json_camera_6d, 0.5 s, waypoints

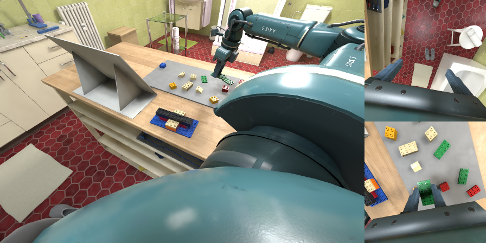R 159 -221 628, -15 54 83, 62 -60 51, 31. L -592 -7 197, 0 65 76, -46 67 -58, 110. Base. Head -48 49. Camera 462, 0 -65 -76
{"right": {"position": [0.159, -0.221, 0.628], "rotation": [-0.772, -0.586, 0.246, 0.618, -0.600, 0.508], "gripper": 0.031}, "left": {"position": [-0.592, -0.007, 0.197], "rotation": [0.889, 0.350, -0.295, -0.457, 0.675, -0.579], "gripper": 0.110}, "base": [0.000, 0.000, 0.000], "head": [-0.838, 0.862]}

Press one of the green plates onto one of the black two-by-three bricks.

{"right": {"position": [0.042, -0.099, 0.521], "rotation": [-0.862, -0.485, 0.146, 0.473, -0.668, 0.575], "gripper": 0.000}, "left": {"position": [-0.592, -0.007, 0.197], "rotation": [0.889, 0.350, -0.295, -0.457, 0.675, -0.579], "gripper": 0.110}, "base": [0.000, 0.000, 0.000], "head": [-0.837, 0.861]}
